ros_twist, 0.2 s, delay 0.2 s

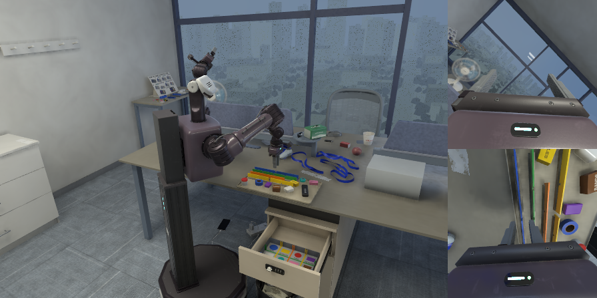R 518 30 387, 0 0 -100, -81 -58 0, 28. L 295 442 998, 56 77 30, 46 -60 65, 110. Base. Camera -390 -1376 1179, 35 86 -38, 92 -40 -5

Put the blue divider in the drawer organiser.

right_twist: {linear: {x: 0.000, y: 0.002, z: -0.064}, angular: {x: 0.00, y: 0.00, z: 0.00}}
right_gripper: {position: 0.016}
left_twist: {linear: {x: 0.000, y: 0.000, z: 0.000}, angular: {x: 0.00, y: 0.00, z: 0.00}}
left_gripper: {position: 0.110}
cmd_vel: {linear: {x: 0.000, y: 0.000}, angular: {z: 0.00}}
